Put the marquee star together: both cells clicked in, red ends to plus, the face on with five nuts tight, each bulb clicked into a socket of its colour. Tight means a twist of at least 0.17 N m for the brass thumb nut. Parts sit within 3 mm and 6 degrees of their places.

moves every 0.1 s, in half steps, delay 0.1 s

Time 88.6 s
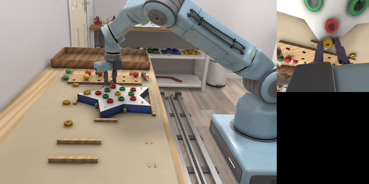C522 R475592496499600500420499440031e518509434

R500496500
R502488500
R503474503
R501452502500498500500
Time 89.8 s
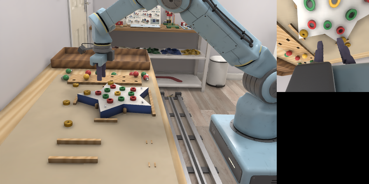C522 R466580478499600500493500400034e525499431

R455500407500392500500
R456500403500392500500
R458500403500392500500
R458500399500392500500
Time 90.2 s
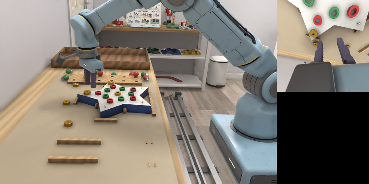C522 R456580457499600500569500427034e527498429

R463502398500394500500
R466506395500392500500
R469518398500394500500
R473540407500402500500
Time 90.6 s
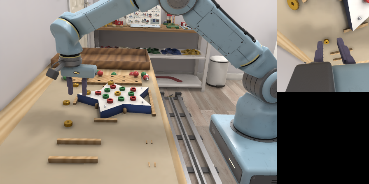C522 R448581435499600500600501500034e525501426

R479554425500420500500
R489548452498448500500
R494532474498472500500
R498516489500488500500
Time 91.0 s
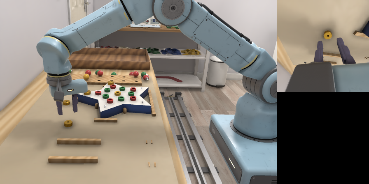C522 R444590421500600499587501550034e520508423

hold
hold
hold
R500504500
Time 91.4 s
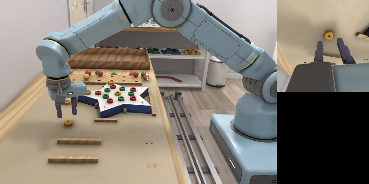C522 R444592420500600499585501552034e520509422

R500510500
R500522500
R500530502
R501530502
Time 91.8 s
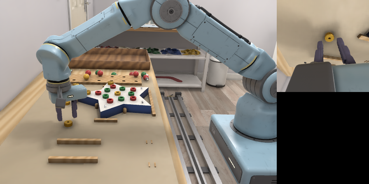C522 R444595420500600499585501552034e519510422

R501526502
R503514503
R505506503500500500466
R505500503
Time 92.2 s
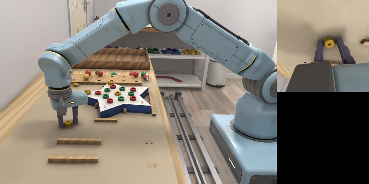C522 R445600421500600500585501552033e518512422

hold
R500500500
hold
hold
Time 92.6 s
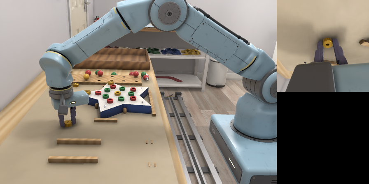C522 R445600421500600499585501552023e518512423

hold
hold
R500486500
R501468502500498500500
R512444509500484500500
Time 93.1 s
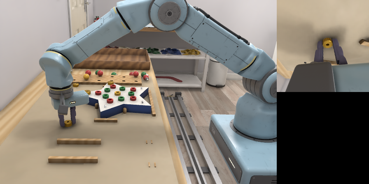C522 R445599421500600499585501552023e518511423

R524430520500464500500
R542442537500436500500
R556466551500414500500
R566484559500400500500
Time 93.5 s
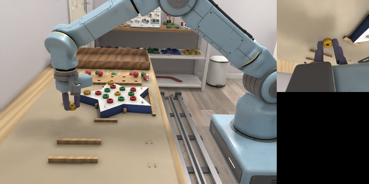C522 R450586425499600499568501573023e525501428

R571494563500394500500
R573500565500392498500
R574500569500390498500
R570500568500394500500
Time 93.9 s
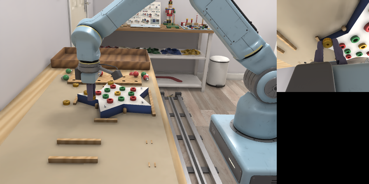C522 R466584439500600499496501600023e534490442

R570500568500396500500
R566500567500400500500
R564500569500402500500
R561498570500402500500
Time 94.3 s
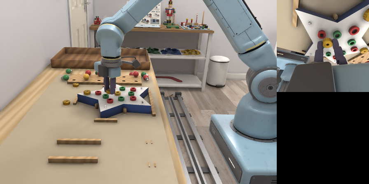C522 R481585454500600500427500568023e544483456

R559500570500404500500e549486563
R556500567500408500500
R553504568500406500500
R552506566500408500500
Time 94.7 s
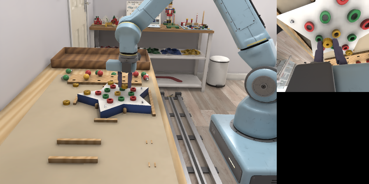C522 R494585470500600500400500502023e555480469

R550512566500410500500
R545516560500414500500
R532512545500436500500
R518504527500462500500
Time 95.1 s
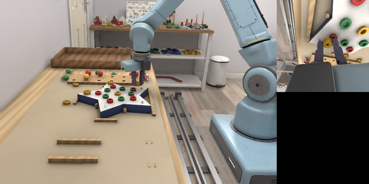C522 R505587484499600500421500439023e564480480

R508500510500482500500
hold
R500500500
hold
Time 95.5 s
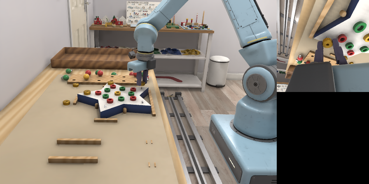C522 R507588487499600500433500426023e566480483

hold
R500504500
R500508500
R500510500
R500510500
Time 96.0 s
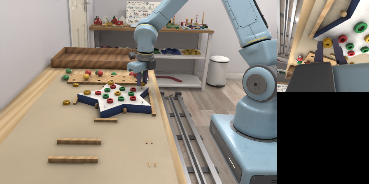C522 R507588487499600500433500426023e566481484

R500512500
R500512500
R500510500
hold
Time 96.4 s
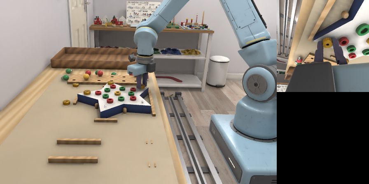C522 R507591487499600501433500426023e564482484

R500504498
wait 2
R503504497500528500500
R503504495500560500500
R504504491500586500500
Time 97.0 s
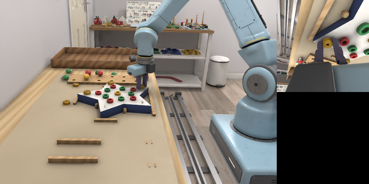C522 R507591487499600501427500432023e564481484

R505504489500604500500
R501504488500614500500
R499504487500618500500
R497504489500616500500
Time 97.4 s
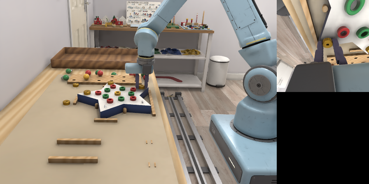C522 R508591485499600501400499498023e561479476

R495504488500616500500
R492504490500618500500
R492504492500616500500
R491502496500614500500
